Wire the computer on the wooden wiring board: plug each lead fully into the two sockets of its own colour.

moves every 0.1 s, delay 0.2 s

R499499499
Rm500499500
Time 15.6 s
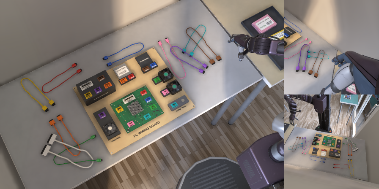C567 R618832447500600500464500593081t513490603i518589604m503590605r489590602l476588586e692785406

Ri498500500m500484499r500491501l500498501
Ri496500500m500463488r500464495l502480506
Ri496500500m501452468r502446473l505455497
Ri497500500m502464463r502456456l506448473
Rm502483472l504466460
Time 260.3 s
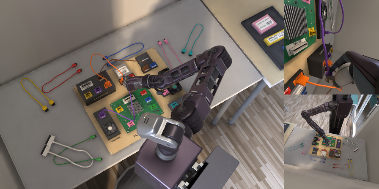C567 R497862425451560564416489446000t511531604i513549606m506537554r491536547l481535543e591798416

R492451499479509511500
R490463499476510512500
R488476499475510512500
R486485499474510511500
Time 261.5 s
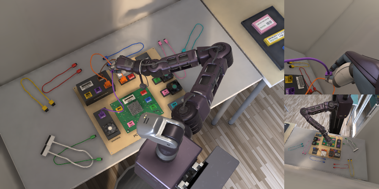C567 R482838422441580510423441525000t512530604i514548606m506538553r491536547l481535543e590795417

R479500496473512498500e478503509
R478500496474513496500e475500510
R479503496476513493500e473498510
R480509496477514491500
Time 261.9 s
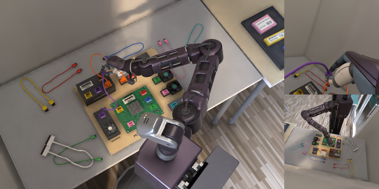C567 R474838420442581487430459558000t512530604i514548606m506538553r491536547l481535543e581796421

R483524497480516489500
R487540497483515489500
R492549497489511492500t506516494
R496549498494507495500
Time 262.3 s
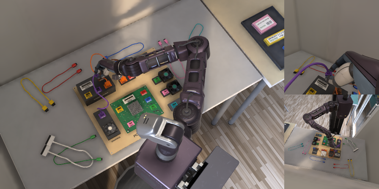C567 R466848419450582472443493582000t512530604i514548606m506538553r491536547l481535543e565799425

R500542499498504497500e489517498
R500531499
R500516498t501516494
hold
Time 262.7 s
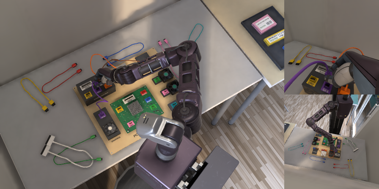C567 R465864418452583471449500586001t514530604i514548606m506538553r491536547l481535543e561805425

hold
hold
hold
R500500499
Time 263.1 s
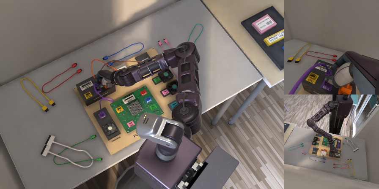C567 R465867418452583471449500586000t512530604i514548606m506538553r491536547l481535543e560807424

hold
hold
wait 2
R497503497501505501500
R495506496502510502500
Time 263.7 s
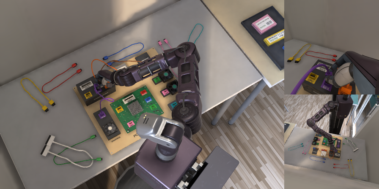C567 R465867418452583471449500586000t512530604i514548606m506538553r491536547l481535543e560807424

R496507496502508501500
R498506498
R500506499
R500506499
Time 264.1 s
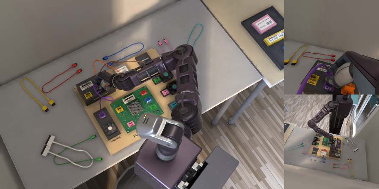C567 R463869417449583478457498590000t512530604i514548606m506538553r491536547l482535542e557811424

R501504500500500499500
R502503501501500498500
R504503502502500496500
R504502502502500496500
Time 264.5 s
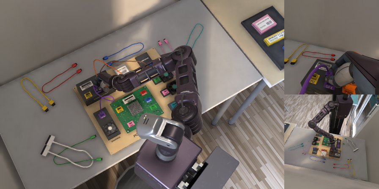C567 R463870417449583478457497590000t511530604i514548606m506538553r492536547l482535542e557812423

R503502501501500497500
hold
hold
hold
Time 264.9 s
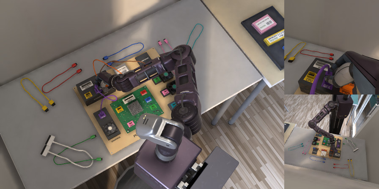C567 R464870418453586480457497590000t512530604i514548606m506538553r492536547l482536542e556811424

hold
R500502499
R498502499
R499503499
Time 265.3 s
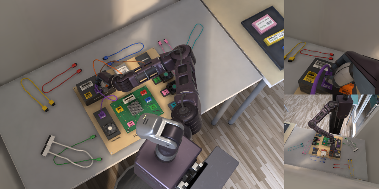C567 R464870418453586480457497590000t512530604i514548606m506538553r492536547l482536542e556811424

R500504499
hold
hold
hold
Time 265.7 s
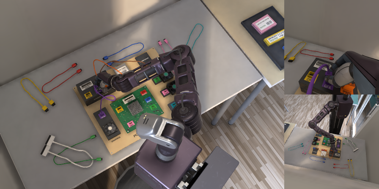C567 R463870418453586481457497590000t512530604i514548606m506538553r492536547l482535542e555811424

hold
R501502501
R501502502
hold
R502504501
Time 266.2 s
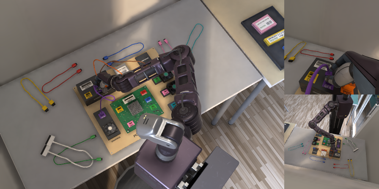C567 R463870418453586480457497590000t512530604i514548606m506538553r492536547l482535542e555811424

hold
hold
R502502501500500498500
R504502502501500497500
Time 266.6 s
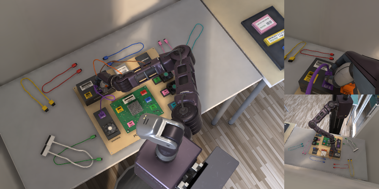C567 R463870418453586480457497590000t513530604i514548606m506538553r492536547l482535542e555811424

R505501502501500497500
R505501502501501497500
hold
R503502500501500499500
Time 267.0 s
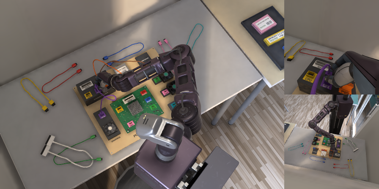C567 R464870418456588481456497590000t513530604i514548606m506538553r492536547l482536542e555811424

hold
R502502500500500499500
hold
hold
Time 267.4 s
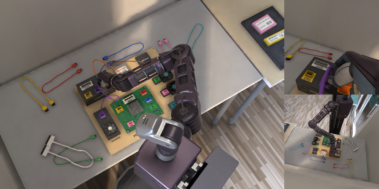C567 R465870418457589483457497590001t513530604i514548606m506538553r491536547l482536543e555810424

R501500499
R500500498
R499501498
R500503499
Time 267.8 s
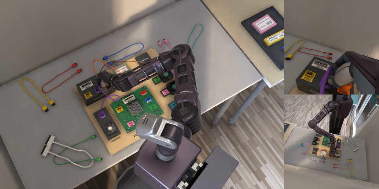C567 R465870418458589482457497590001t513530604i514548606m506538553r491536547l482536543e555810424

R501504499
R502504499
R502504500
hold
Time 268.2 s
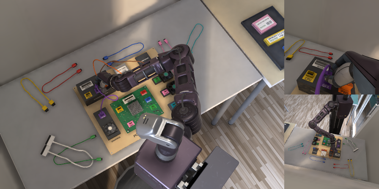C567 R464870418457589483457497590000t513530604i514548606m506538553r491536547l482535543e554811424

hold
hold
R503504499501500500500t501520492i503479491
R504504499502500501500t503530484i506470482r500500501
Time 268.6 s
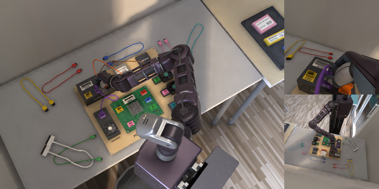C567 R464870418457589483457497590000t513530604i514548606m506538553r491536547l482535542e554811424

R504504499502500501500t504534481i507467479
R504504499502500500500i506467478
hold
R503504499t505534480i507466478
